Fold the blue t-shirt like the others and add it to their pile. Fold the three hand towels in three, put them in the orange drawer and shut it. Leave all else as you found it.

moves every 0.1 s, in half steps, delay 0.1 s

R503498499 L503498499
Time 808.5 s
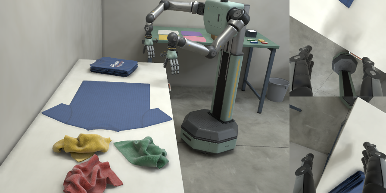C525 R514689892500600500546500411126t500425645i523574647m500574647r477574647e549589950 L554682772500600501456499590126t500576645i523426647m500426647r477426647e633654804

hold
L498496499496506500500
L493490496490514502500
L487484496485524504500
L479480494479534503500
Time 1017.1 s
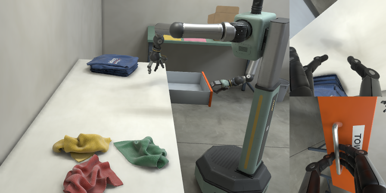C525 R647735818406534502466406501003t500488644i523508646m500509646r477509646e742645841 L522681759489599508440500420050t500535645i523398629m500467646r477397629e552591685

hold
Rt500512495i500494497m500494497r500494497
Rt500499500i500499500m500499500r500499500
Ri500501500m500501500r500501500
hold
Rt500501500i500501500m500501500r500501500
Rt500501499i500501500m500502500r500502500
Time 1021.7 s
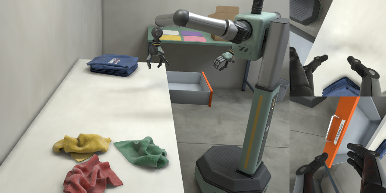C525 R657690828445583497426449456050t500465644i523533647m500533646r477533646e761593852 L524666741499600501409499458050t500535645i523398629m500467646r477397629e555572676

R473462561511480474500 L502486473499520498500
R475464557512480473500 L502486473500522500500
R479468549512480473500 L505488474500522500500
R482470539509478476500 L503488475500520500500
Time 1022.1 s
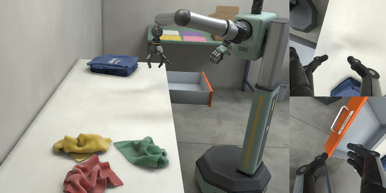C525 R652681843464593499426471439050t500465644i523533647m500533646r477533646e747600859 L524664735500600500403500475050t500535645i523398629m500467646r477397629e556571670

R486472531507474480500 L504488472500520500500
R489474526506470485500 L504488472500522500500
R493476520506468488500e454494515 L503490475500520500500
R493476520504468489500e458484514 L505490476500520500500
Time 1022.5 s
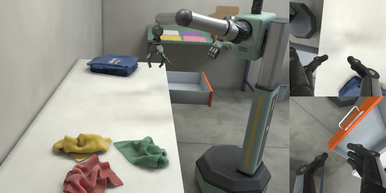C525 R650676850476597499436483425050t500465644i523533647m500533646r477533646e739602862 L524662730500600500401500489050t500535645i523398629m500467646r477397629e557570666

R493478523504468489500e460484513 L503490475500522500500
R494480522504466489500e461480512 L503492475500522500500
R495480519504466492500e466468511 L503492475498520501500
R496480518504468492500e467460510 L503492475498520501500e502500496
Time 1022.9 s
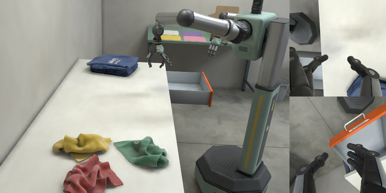C525 R649672855484599498455491411050t500465644i523533647m500533646r477533646e732598865 L525660725500600501400500505050t500535645i523398629m500467646r477397629e558570661

R499482518506468491500e466460508 L505494476500520500500e506496485
R498482517506466491500e466460505 L503496478502518499500
R498484514504466489500e465462507 L501496482500516500500
R500486510503468490500e464466502 L502496483500512500500
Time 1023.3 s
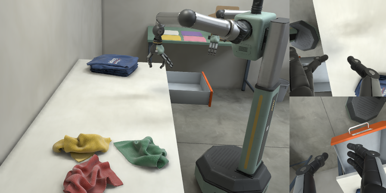C525 R648668859492600498481497402050t500465644i523533647m500533646r477533646e724587867 L525659719500600500402500521050t500535645i523398629m500467646r477397629e560570656

R502490509504472492500e474470502 L503496488500510500500
R504494505504480495500e483480501 L504498489500508500500
hold
R503498500502498499500 L502498499
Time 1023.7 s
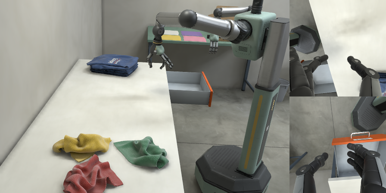C525 R648666861498600499499499400050t500465644i523533647m500533646r477533646e721583867 L525658717500600500404500528050t500535645i523398629m500467646r477397629e561570654

hold
R502498499500500500500
hold
hold
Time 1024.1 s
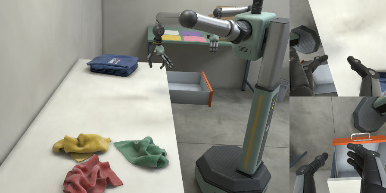C525 R648666861499600500500500400050t500465644i523533647m500533646r477533646e720582867 L525658717500600500404500528050t500535645i523398629m500467646r477397629e561570655

R503498500500494500500 L502498496500502500500
R503498500500490497500 L504498495500504500500
hold
hold
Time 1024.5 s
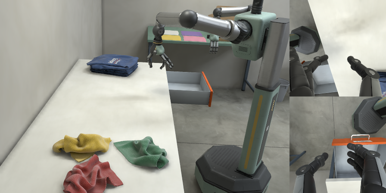C525 R649666861500600500504500400050t500465644i523533647m500533646r477533646e720582867 L525658716500600500405500530050t500535645i523398629m500467646r477397629e561570654

R502498499
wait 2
B500503501
B501508504
B502515507
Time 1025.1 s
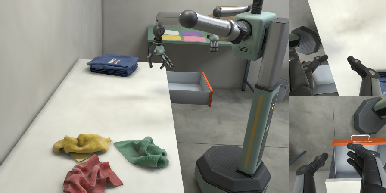C525 R648666861500600500504500400050t500465644i523533647m500533646r477533646e718582866 L525658716500600500404500530050t500535645i523398629m500467646r477397629e560570652

B503521511
B504527513
B504533516
B504539518
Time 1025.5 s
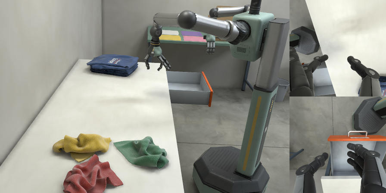C525 R636666852500600500508500400050t500465644i523533647m500533646r477533646e704582859 L518658703500600500404500526050t500535645i523398629m500467646r477397629e555570640

B505544521
B506548524
B506552526
L500500496 B506557528
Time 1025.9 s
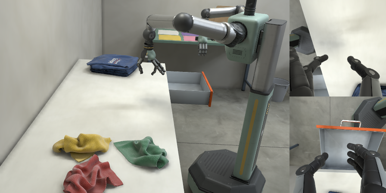C525 R618666837500600500513500401050t500465644i523533647m500533646r477533646e688582849 L508658681500600500402500521050t500535645i523398629m500467646r477397629e549570622

B507561529
B507565531
B507567533
B507569534
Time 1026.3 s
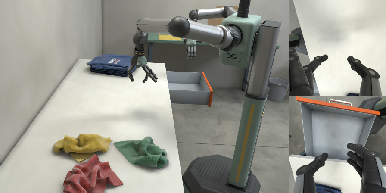C525 R590666811500600500522500402050t500465644i523533647m500533646r477533646e659582829 L495658646500600500401500512050t500535645i523398629m500467646r477397629e541570591

B507571535
B507572535
B508572536
B508573536
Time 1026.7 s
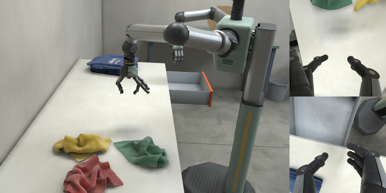C525 R557666772500600500533500406050t500465644i523533647m500533646r477533646e620582795 L482658598500600500400500500050t500535645i523398629m500467646r477397629e534570544

B508574536
B508573535
B507571535
B507570534
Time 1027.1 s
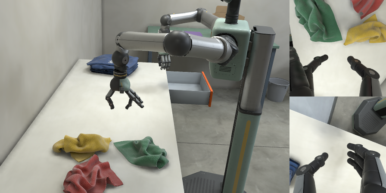C525 R534666739500600500542500409050t500465644i523533647m500533646r477533646e598582772 L476659558500600500400500491050t500535645i523398629m500467646r477397629e533570514

B507567533
B507565532
B507562530
B506557527
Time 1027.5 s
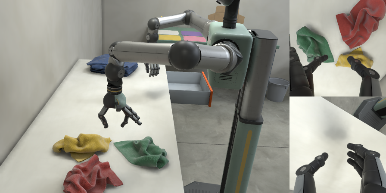C525 R513666701500600500551500414050t500465644i523533647m500533646r477533646e573582740 L474658515500600500402500481050t500535645i523398629m500467646r477397629e535570477

B506553526
B506548524
B505543521
B504538518
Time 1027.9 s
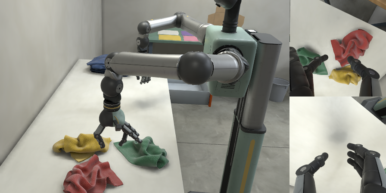C525 R498666667500600500558500419050t500465644i523533647m500533646r477533646e553582709 L475659478500600501404500472050t500535645i523398629m500467646r477397629e540570443

B504533516
B504528514
B503522511
B502516508
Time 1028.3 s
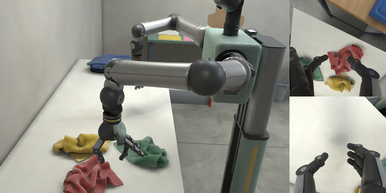C525 R492666650500600500562500421050t500465644i523533647m500533646r477533646e547582697 L477659460500600501405500468050t500535645i523398629m500467646r477397629e543570431

B501509505
hold
hold
hold
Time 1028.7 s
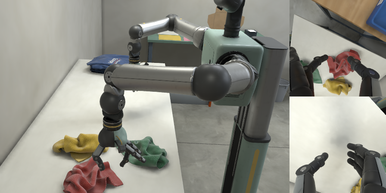C525 R490666643500600500563500422050t500465644i523533647m500533646r477533646e544582691 L478659453500600501406500467050t500535645i523398629m500467646r477397629e544570425

hold
hold
hold
hold
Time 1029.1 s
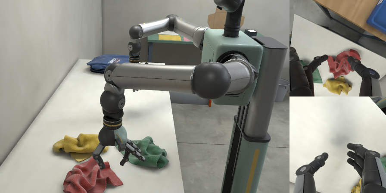C525 R490666644500600500563500422050t500465644i523533647m500533646r477533646e544582691 L478658454500600500406500467050t500535645i523398629m500467646r477397629e544570426

hold
hold
Rt500497501i500505501m500503501r500505501
Rt500487504i500520502m500513503r500523502
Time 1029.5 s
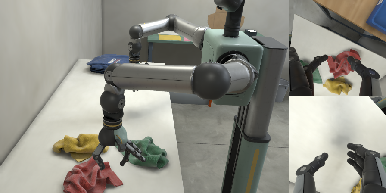C525 R490666644500600500563500422050t500465644i523533647m500533646r477533646e544582691 L478658454500600500406500467050t500535645i523398629m500467646r477397629e544570426

Rt500475504i500545497m500528503r500546497
Rt500465500i500552491m500531500r500558486
Rt500468497i500546484m500529497r500542486
Rt500479497i500525488r500528484
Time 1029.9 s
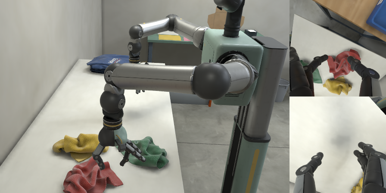C525 R490666644500600500563500422093t500446649i523571647m500557650r477573646e544582691 L478658454500600500406500467050t500535645i523398629m500467646r477397629e544570426

Rt500489497i500513491r500514490
Ri500509493
Ri500507494m500500499
R502498494t500502499m500496500 L504498502500498500500t500496500m500503500
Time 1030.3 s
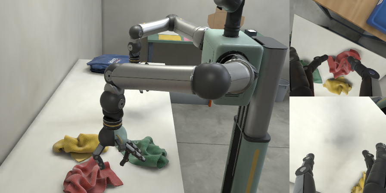C525 R490666644500600500563500422126t500426645i523599632m500574647r477602630e544582691 L478658454500600500406500467050t500535645i523398629m500467646r477397629e544570426

R500498488500498500500t500506500i500503498m500493500 L506498506502496500500t500495500m500505500
R498500478500496500500t500510500m500490500e480484484 L510500510504492500500
R498500468500496500500t500511500m500489500e476480482 L514500512506488500500t500496499m500506499r500501501
R496498460500496500500t500510500m500489500e470478476 L518500516508486498500t500489498i500503502m500517496r500504504
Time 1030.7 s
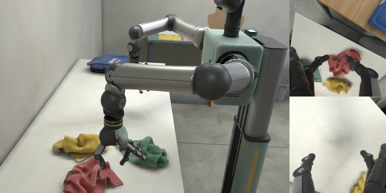C525 R490666641500600500564500423118t500431645i523603628m500566647r477602629e542581690 L479658455500600502407501464043t500531645i523398629m500470646r477397629e545570425

R496498452500494500500t500508500m500489500e464472468 L520500520510484498500t500498500i500500499m500503500r500500501
R493500446500492500500t500506500m500489500e462466464 L522502524510480498500t500501501i500499499m500497501
R491500440500492502500t500506499m500489500e458460454 L524502526512476498500
R491500436500492502500t500506499m500488500e458458450 L526504528512474498500r500498498
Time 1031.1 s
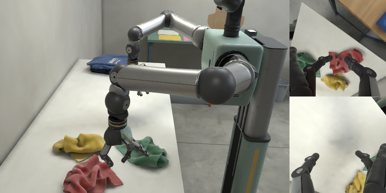C525 R488666631500600500567500426095t500441646i523603629m500553647r477602629e535575684 L483659459501600508412505452032t500527644i523399630m500477646r477399630e548572423

R493502434500490500500t500507499m500488500e455468446 L528506530514474498500
R493504434500490500500t500508500m500488500 L530508532514474498500
R491504436498490500500t500509500m500488500 L528508532514474498500
R491504438498492500500t500510500m500488500 L528510532514474498500
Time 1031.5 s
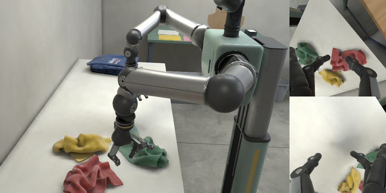C525 R486667615500600500573500432072t500449645i523603629m500538647r477602629e523568670 L489661467500598519425513435039t500529645i523397629m500473646r477399631e554577419

R491504440500492500500t500510500m500490500 L530510534514472498500
R493506440500490500500t500509500m500495500 L530512534514472498500
R493506440498490502500t500509500m500496500 L528512532514474498500
R495508442498490502500t500510500m500498500 L528514532514474498500
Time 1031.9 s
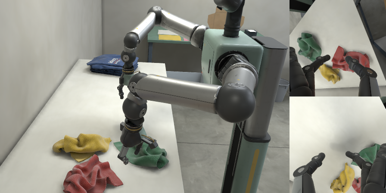C525 R484668602500600500578500437051t500459645i523603629m500528647r477602629e516569660 L495664474497596528440521423039t500529645i523397629m500473646r477399631e561582416

R493508446500490500500t500511500e471500446 L528514534514472498500
R493508448500490500500t500503500m500494499 L528514534514472498500
R495510448500490500500t500511497i500497502m500482494r500496503 L528516532514474498500
R495510448498492500500t500502500i500499500m500501500r500501500 L528516534514474498500
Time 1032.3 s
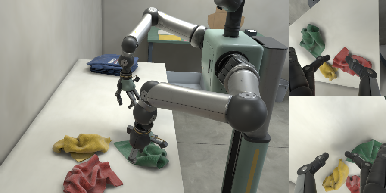C525 R482670591500600500581500442040t500467645i523603629m500525647r477602629e511569652 L500667480493593536456529415039t500529645i523397629m500473646r477399631e567586414

R495510450498492502500t500502500i500500499m500504501 L528516534514474498500
R496510454500490502500t500501501i500502498m500510503 L528516534514474498500
R496512454500490500500 L528518534514474496500
R496514454500490500500i500500501 L528522534516474492500
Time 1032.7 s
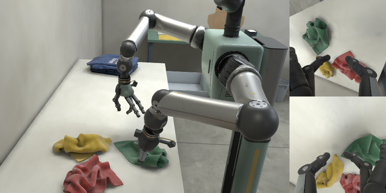C525 R480673578500600500586500449036t500471645i523602629m500524646r477602629e506572639 L506671488486589544476540411039t500529645i523397629m500473646r477399631e576591412

R496518456500490500500i500501500 L526524534516476490500
R496526456498492502500 L526530534516478490500
R496534460498492502500e490516456 L528532534516478490500
R496540464500490500500e490522454 L528536532516476490500
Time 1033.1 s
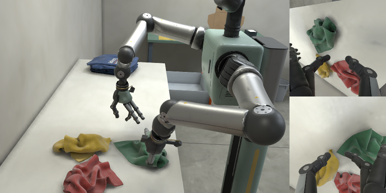C525 R479677569500600500589500454036t500472645i523603629m500525647r477602629e504574632 L511676494484585550493550414039t500529645i523397629m500473646r477399631e578593412

R498544466500492500500e490538458 L526536532516478490500
R500546468500492500500e490546464 L522536528514480492500
R498544474500492502500e494538466 L520534526512482492500e492502500
R500538478500494502500e496524472 L518530524510484494500
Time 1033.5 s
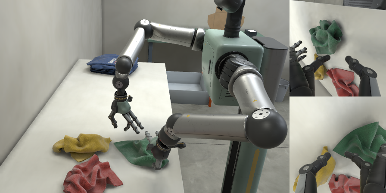C525 R478688560501600500592499460036t500472645i523603629m500526647r477603629e501583621 L517685501482580557514560421039t500529645i523397629m500473646r477399631e579594412

R500532484498496500500 L518524520508488494500
R500522486498496500500 L514516516508490496500
R502518492 L510512512506492498500
R502510496500498502500 L508508508
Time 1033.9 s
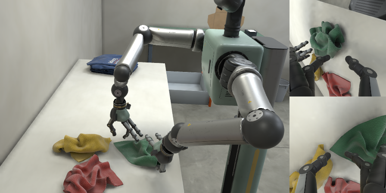C525 R477694557501600500593499463036t500472645i523603629m500526647r477603629e501586618 L519690504480577560522563426039t500529645i523397629m500473646r477399631e578596412

hold
L502500502500500500500
hold
hold
hold
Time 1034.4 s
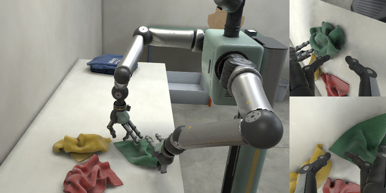C525 R477696556500600500593500464036t500472645i523603629m500526647r477603629e501587617 L520691505479577561524564427039t500529645i523397629m500473646r477399631e577596412

hold
L500498504
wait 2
R502500502
R502504500
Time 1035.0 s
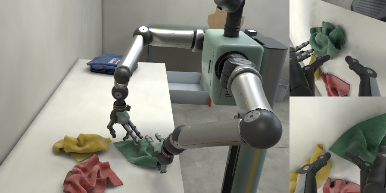C525 R477696556500600500593500464036t500472645i523603629m500526647r477603629e501587617 L520691506479577561524564427039t500529645i523397629m500473646r477399631e577596412

R502508500
R502512500
R502516500
R504518502
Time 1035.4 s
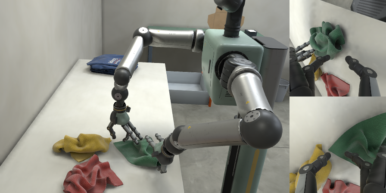C525 R477698556500600500593500464036t500472645i523603629m500526647r477603629e501588616 L520691505479577561524564427039t500529645i523397629m500473646r477399631e577596412

R504518502
R502518500
R502516500
R502514502
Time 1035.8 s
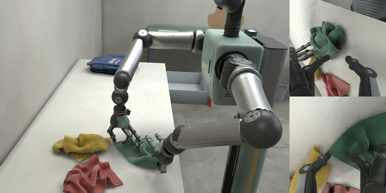C525 R477702556500600500593500464036t500472645i523603629m500526647r477603629e501591615 L520691506479577561524564427039t500529645i523397629m500473646r477399631e577596412

R502510502
hold
R502502502
hold
